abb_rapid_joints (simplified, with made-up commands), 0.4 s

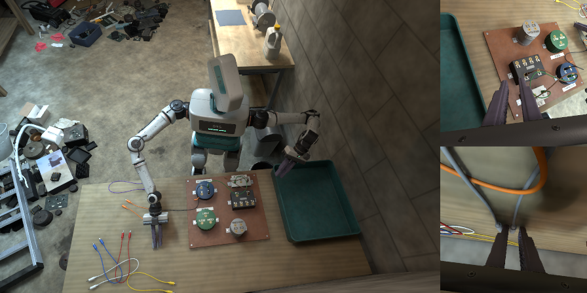R joints 86 39 -117 74 -148 20 76, 734 -245 17, 79 16 -59, -20 98 0, 19. L joints 100 104 -67 124 -64 84 30, 353 365 273, 44 -36 -82, -1 -92 40, 20. Torso joints 376. Base. Camera 912 36 1411, -52 -1 -86, -11 99 6
T_ROB_R: MoveAbsJ [85.8,38.6,-116.6,73.8,-148.4,20.5,76.2], v10, fine, tool0;
T_ROB_R: g_MoveTo 18.9;
T_ROB_L: MoveAbsJ [99.9,104.1,-67.0,123.8,-63.5,84.1,30.3], v10, fine, tool0;
T_ROB_L: g_MoveTo 20.1;
Set_torso [375.7];
Set_base [0.0,0.0,0.0];

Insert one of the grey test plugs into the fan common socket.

T_ROB_R: MoveAbsJ [86.8,39.0,-117.1,74.6,-147.3,20.6,75.5], v20, fine, tool0;
T_ROB_R: g_MoveTo 0.0;
